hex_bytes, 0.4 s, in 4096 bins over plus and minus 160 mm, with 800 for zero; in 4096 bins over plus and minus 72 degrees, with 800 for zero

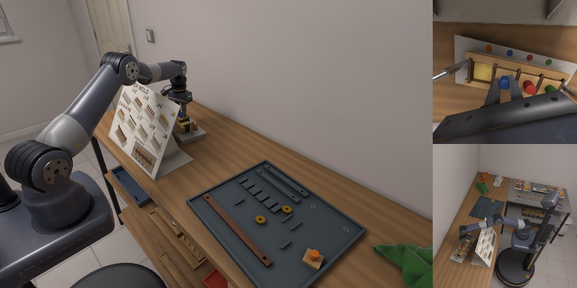R -173 569 1082, 0 100 -1, -87 0 49, 20. Base. Camera 649, 0 57 82, 100 0 0

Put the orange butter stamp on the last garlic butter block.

8037F77C37F87F97FFB25800800800
